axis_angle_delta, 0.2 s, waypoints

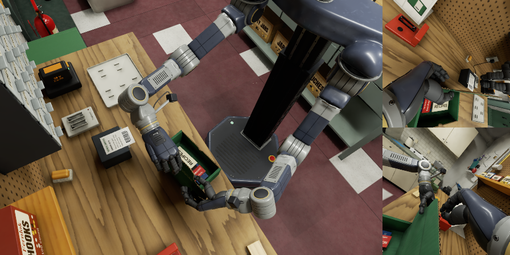R 649 40 1136, 8 46 -88, 15 87 47, 0, tips 15 42 124, 24 50 125, 6 50 125, -10 42 60, -21 40 55. L 630 86 1048, -4 -98 -21, -83 -8 55, 36, tips 15 -21 124, 21 -72 126, 4 -72 125, -12 -73 122, -28 -75 109. Base. Camera 827 245 1899, -35 -32 -88, -73 68 5

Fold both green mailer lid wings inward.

right position: -1.0 0.0 -0.3; thumb: 0.0 0.3 -0.1; index: 0.0 -0.2 0.0; middle: 0.0 -0.1 0.0; ring: 0.0 0.0 -0.1; little: 0.1 0.0 0.0
left position: 0.0 0.2 -0.2; rotation: 0.06 0.98 0.21 7.3; gripper: 3.6; thumb: 0.0 0.0 0.0; index: 0.0 0.0 0.0; middle: 0.0 0.0 0.0; ring: 0.0 0.0 0.0; little: 0.0 0.0 0.0
base: 0.0 0.0 0.0
